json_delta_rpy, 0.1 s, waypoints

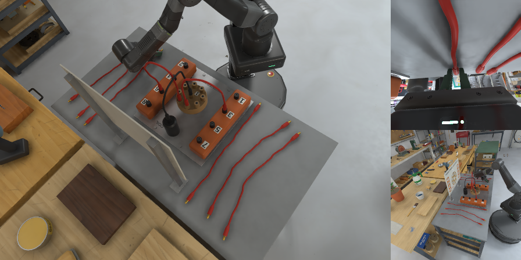R 63 -495 16, -46 53 -71, -75 -66 0, 16. Base. Camera 970 -370 981, -43 -2 -90, 17 98 -10

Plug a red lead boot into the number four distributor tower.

{"arm": {"position": {"x": -0.5, "y": 0.1, "z": 0.6}, "rotation": {"roll": -0.3, "pitch": -0.2, "yaw": 0.4}, "grip": 0.00}, "base": {"forward": -0.1, "left": 0.0, "turn_left": 0.0}}
